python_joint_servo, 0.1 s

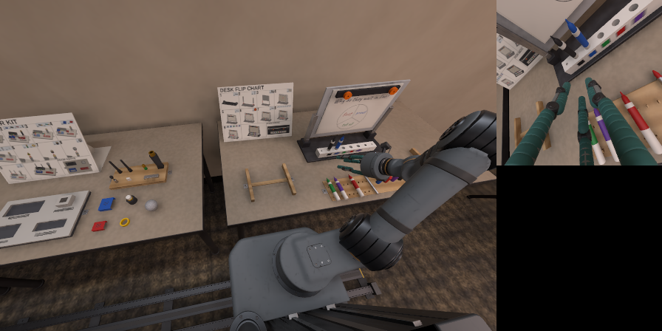R joints 87 -28 32 126 74 50 23, 435 -375 100, 70 14 -70, 14 -99 -6, 37. Torso joints 687. Base. Camera 13 156 733, 60 -11 -79, -17 -98 0
arm.servo_j([1.510, -0.484, 0.566, 2.191, 1.293, 0.865, 0.403])
arm.gripper.move(0.037)
torso.move(0.687)
base.move(0.000, 0.000, 0.000)

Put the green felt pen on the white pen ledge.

arm.servo_j([1.432, -0.460, 0.469, 2.233, 1.157, 0.696, 0.694])
